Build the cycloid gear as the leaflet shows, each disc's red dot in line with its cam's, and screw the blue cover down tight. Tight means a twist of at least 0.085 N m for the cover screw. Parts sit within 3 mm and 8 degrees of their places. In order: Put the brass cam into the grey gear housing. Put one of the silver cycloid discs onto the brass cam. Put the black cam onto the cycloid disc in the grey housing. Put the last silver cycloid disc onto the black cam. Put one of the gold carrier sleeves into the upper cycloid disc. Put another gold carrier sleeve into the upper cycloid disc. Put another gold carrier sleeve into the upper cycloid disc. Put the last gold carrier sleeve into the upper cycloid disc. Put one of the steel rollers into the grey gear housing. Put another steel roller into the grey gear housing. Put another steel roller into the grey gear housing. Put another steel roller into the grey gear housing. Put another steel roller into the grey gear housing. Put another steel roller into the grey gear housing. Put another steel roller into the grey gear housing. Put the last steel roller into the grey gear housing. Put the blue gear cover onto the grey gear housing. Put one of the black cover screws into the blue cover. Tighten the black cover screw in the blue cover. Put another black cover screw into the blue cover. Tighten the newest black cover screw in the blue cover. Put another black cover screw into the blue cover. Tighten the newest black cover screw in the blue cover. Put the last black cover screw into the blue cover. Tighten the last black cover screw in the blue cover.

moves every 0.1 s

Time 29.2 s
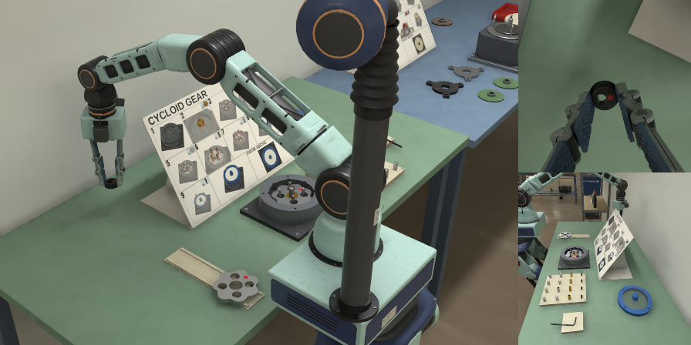C533 R410738608499600501600501494029e480637564

R552500465499530499500
R557500472499533499500
R561500478499535499500
R563500485499536498500
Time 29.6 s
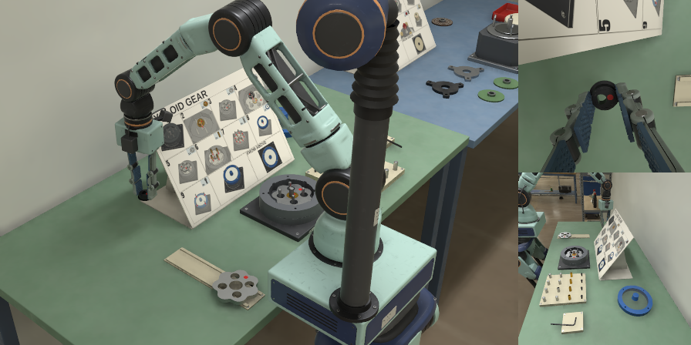C533 R434738596498600501585502448029e492618552

R564500492499537498500
R563500500499537499500
R563500507499536499500
R564500512499537499500
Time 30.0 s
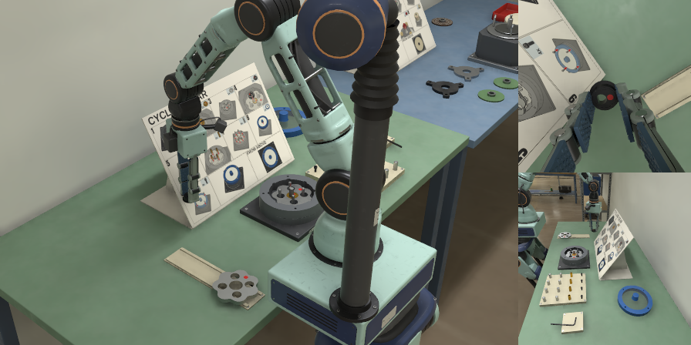C533 R461739595499600501545501411029e504609547

R563499515500536499500
R562500518500535499500
R561500521500534499500
R561500522500535499500
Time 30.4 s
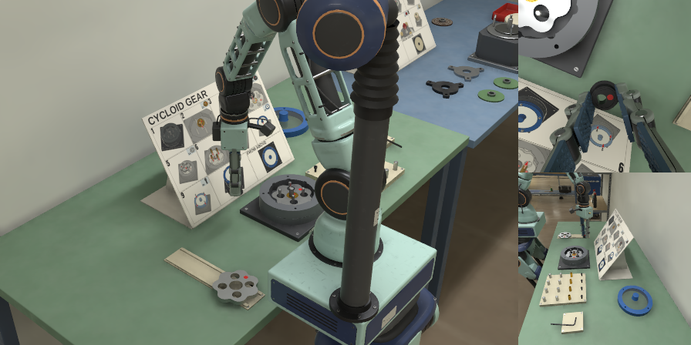C533 R488739602499600500492500400029e513605547

R560500522500534499500
R557500522500533499500
R552502520500530499500
R540506515500523499500
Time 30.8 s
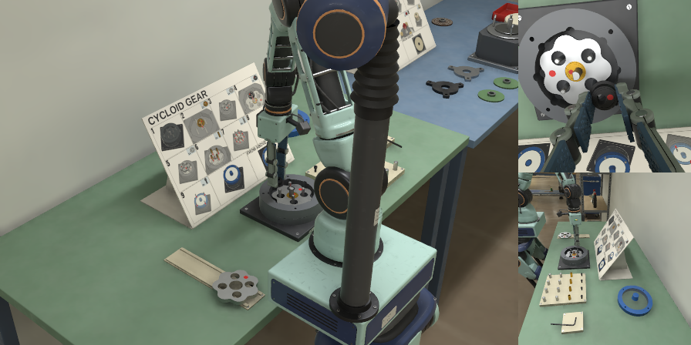C533 R513739611499600500446500416029e518605551

R524512509500513499500
R510515504500505499500
R502509501501501499500
hold
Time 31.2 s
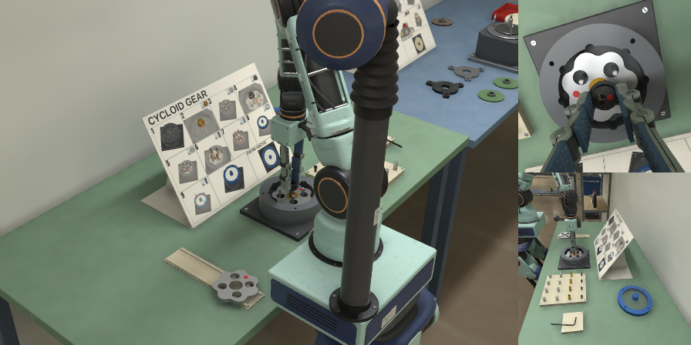C533 R519744614500600500436500424029e516607556

hold
hold
R500503500
R500505499
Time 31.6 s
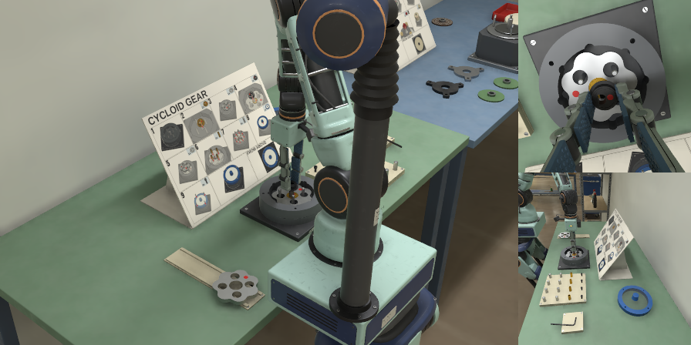C533 R519744613500600501436501423029e516607556

R500506499
R500506500
R500504500
hold
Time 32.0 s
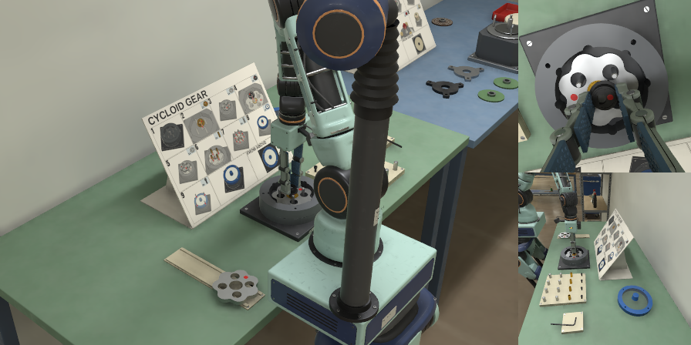C533 R519746613500600501436500423029e516608558

hold
R500506500
R500511500
R500511500
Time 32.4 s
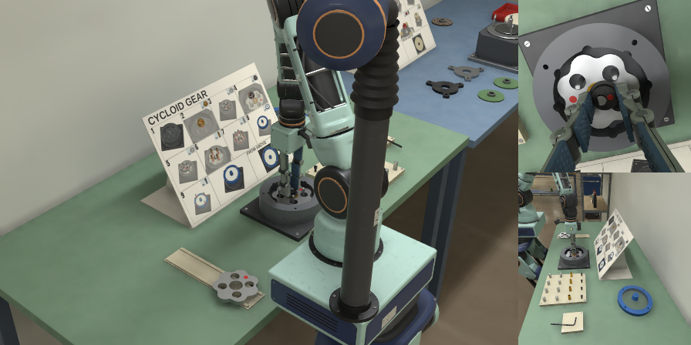C533 R519749613500600501436501423029e515609560

R500508499
hold
hold
R500501500499500500517
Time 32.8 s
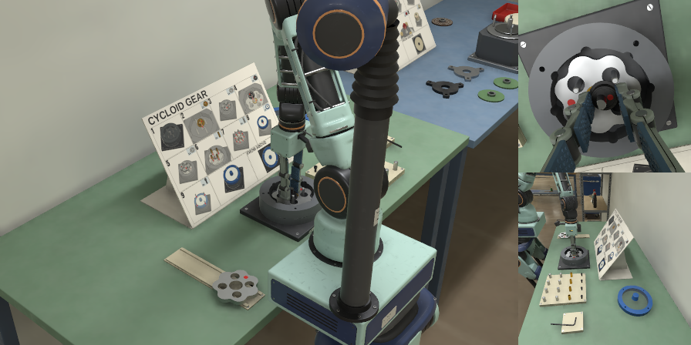C533 R519751613500600501436501423029e514610561

hold
hold
R500500500
R500498500
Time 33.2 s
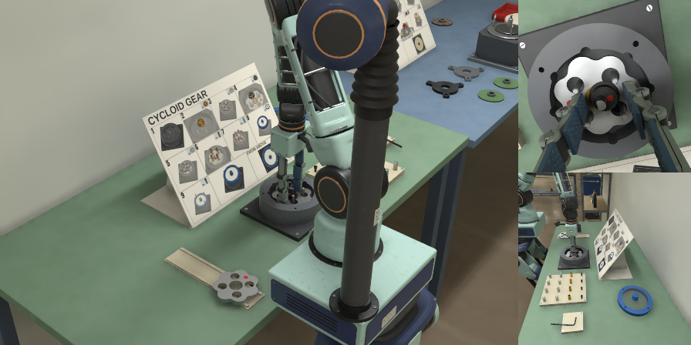C533 R519751613500600500436500423046e514611561

R500489500
R500480500
R500477500
R500480501
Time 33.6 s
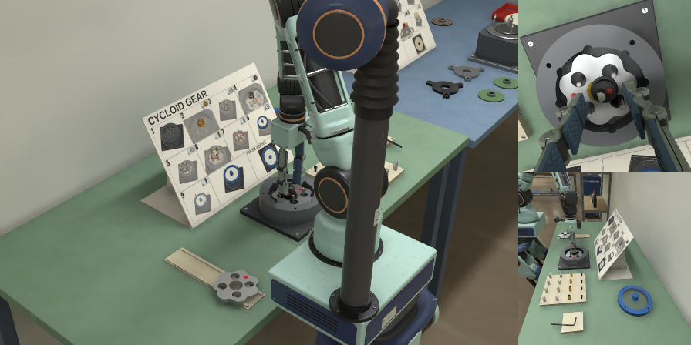C533 R519744613500600500436500423046e516607556

R500488501
R500496500
hold
hold
hold
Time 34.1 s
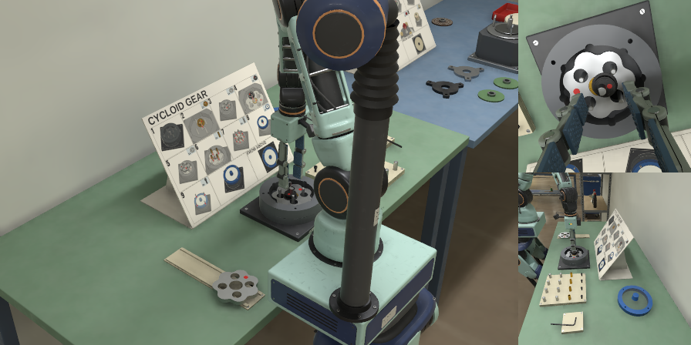C533 R519741613500600500436500423046e517606554

B498496500
B495490500
B492482500
B488476500
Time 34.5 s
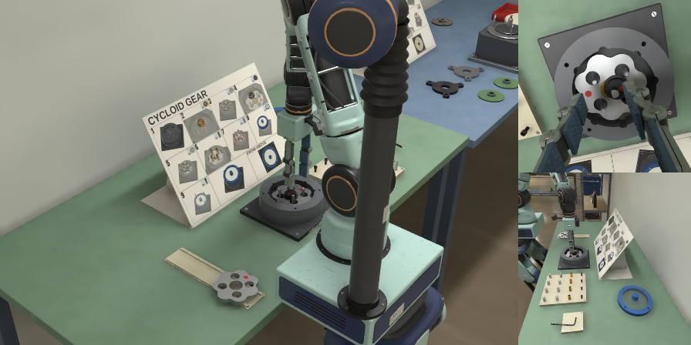C533 R524741616500600500436500423046e521606556

B486472500
B484469500
B484466500
B484466500
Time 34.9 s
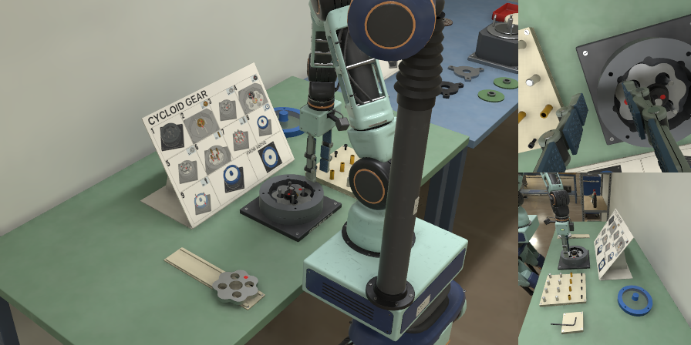C533 R539741622500600500436500423046e535606562

B485469500
B486473500
B489477500
B492483500
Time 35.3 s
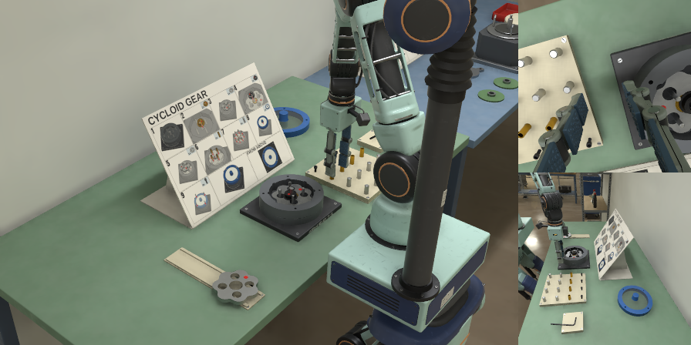C533 R550741627500600500436500423046e547606567

B495491499
hold
hold
hold
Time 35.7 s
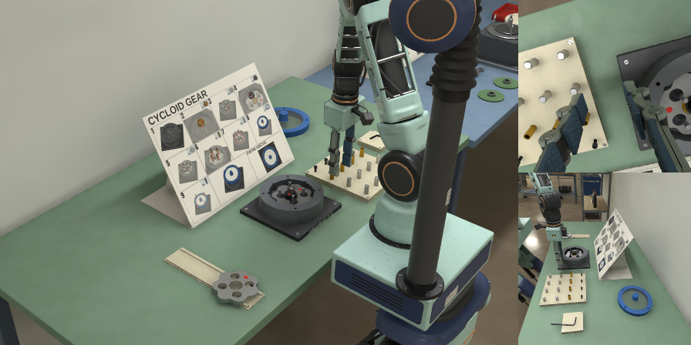C533 R552741627500600500436500424046e550606568

hold
hold
R492500491500495500540
R483500481500488500540
R472500468500480500540
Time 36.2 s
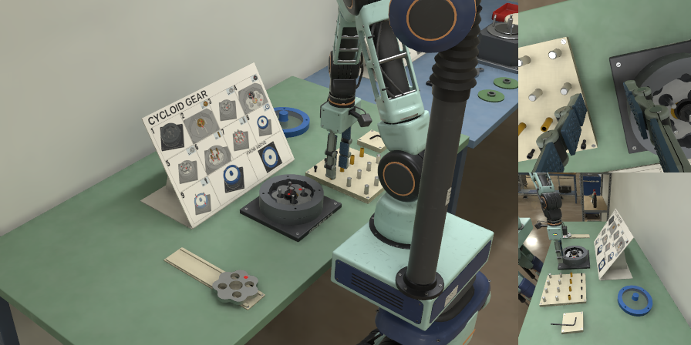C533 R548741623500600500442500418054e550605566

R464500459500475500540
R459500453500472500540
R458501451500470500540
R459501450499470500528
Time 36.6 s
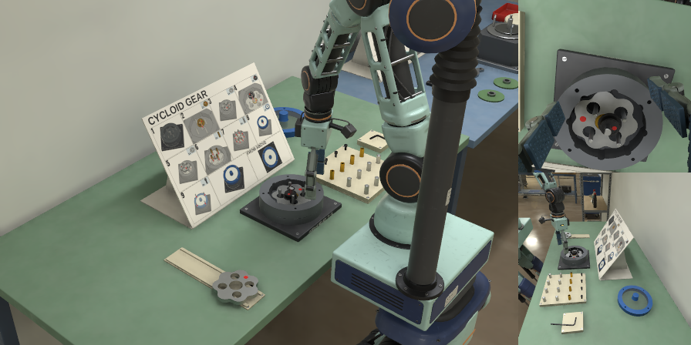C533 R532741604501600501480501402108e551602555

R460500450499470501500
R461500449499470501500
R461500448499471501500
R462501448499471500500
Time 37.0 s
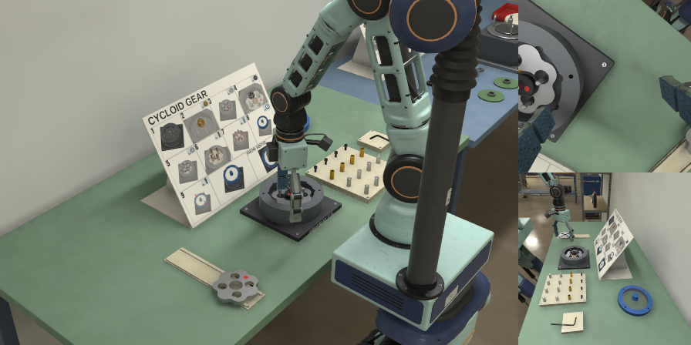C533 R515741582500600501524501403122e552600547

R463501447499470500500
R464501446499470500500
R466501446498471501500
R466501446498471501500
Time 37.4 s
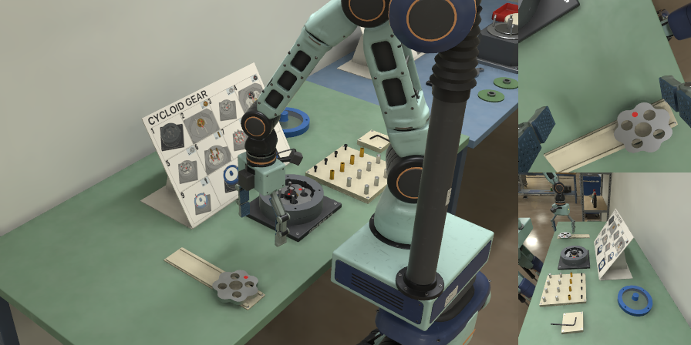C533 R499742559500600501564501423122e547601541

R468502447499471500500
R473510454499476500500
R480519464498482501500
R489522480498490501500
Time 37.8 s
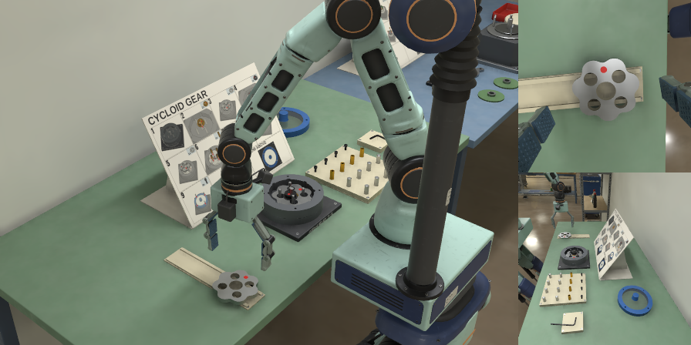C533 R487746540500600501587500451122e538605536

R496520493499496501500
R499512500
hold
hold
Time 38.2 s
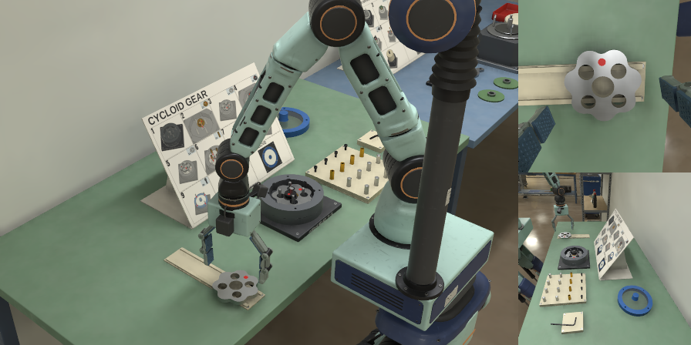C533 R486752538500600500589500455122e532607536

hold
R501513501
R501525502
R501526502
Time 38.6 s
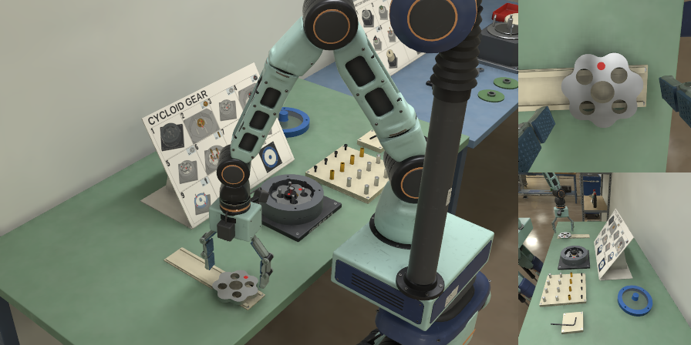C533 R487757538500600500589500454122e528610536

R500520501
R501511500500500500500
hold
hold
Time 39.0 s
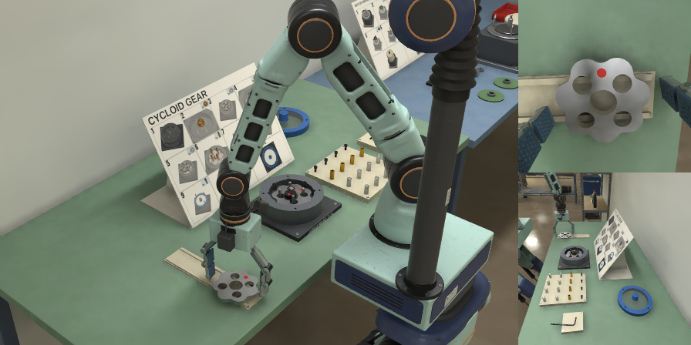C533 R487762539500600500589500454122e523613536

R500500500500500500469
hold
hold
hold
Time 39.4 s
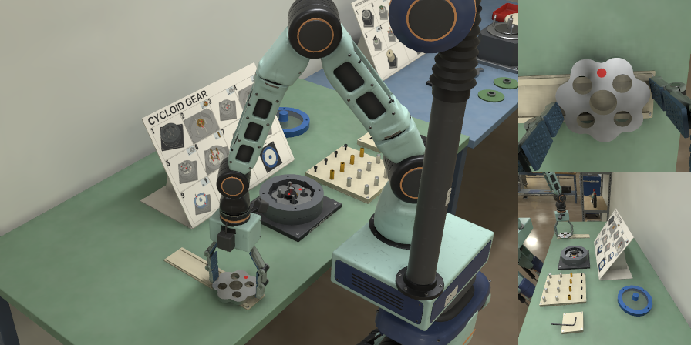C533 R487762539500600500589500454101e523613536

hold
hold
R500498500
R500489500
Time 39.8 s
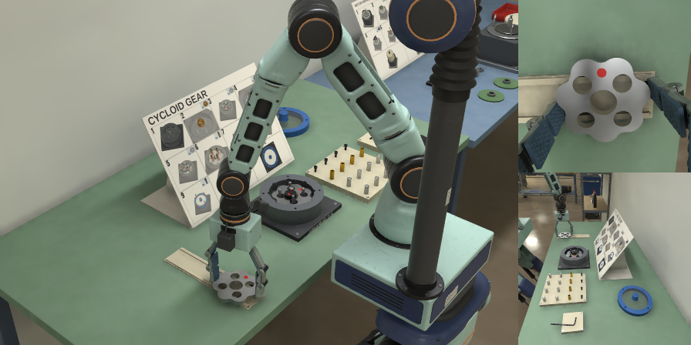C533 R487762539500600500589500454100e523613536

R500476500
R500461500
R500451502500498500500
R504457511500487500500
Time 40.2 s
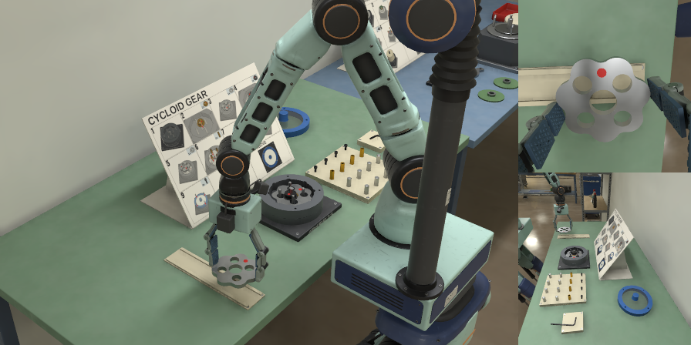C533 R487748539500600500589500455100e536606536

R508470521500475500500
R513485532500463499500
R516495538500455499500
R517499541500452500500
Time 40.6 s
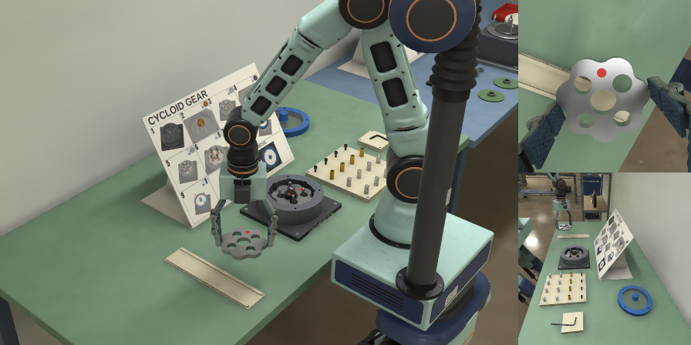C533 R492740551500600500600500505100e546602542

R518499542500451500500
R518499542500450500500
R518499541501450500500
R518499541501451500500
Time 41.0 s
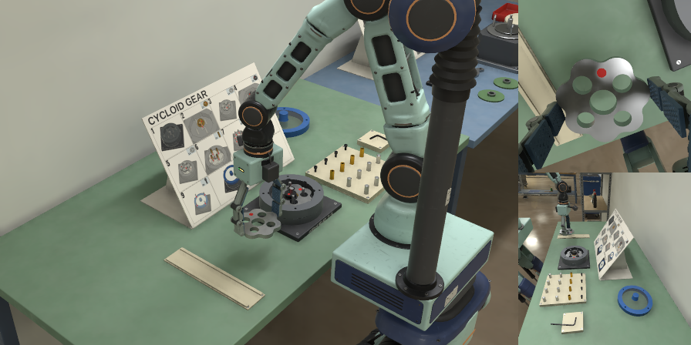C533 R500740569500600500570500572100e550601549

R518499541501451500500
R517499542500450499500
R517498541500450499500
R517499541501451500500
